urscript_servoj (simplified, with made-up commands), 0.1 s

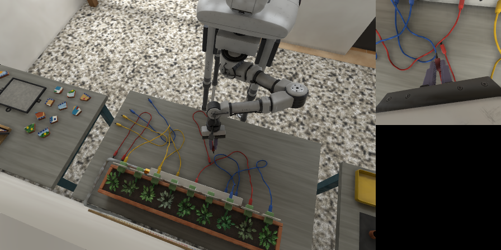R joints -69 104 86 138 104 84 -94, 647 28 72, 40 17 -90, 38 -93 0, 12. Torso joints 604. Base. Camera 1095 82 1169, -43 -18 -89, -33 94 -3
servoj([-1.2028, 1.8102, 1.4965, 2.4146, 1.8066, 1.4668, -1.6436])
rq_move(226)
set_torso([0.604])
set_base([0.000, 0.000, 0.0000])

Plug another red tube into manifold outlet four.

servoj([-1.2114, 1.8181, 1.4286, 2.2955, 1.7253, 1.4322, -1.3924])
rq_move(255)
set_base([0.000, 0.000, -0.0003])
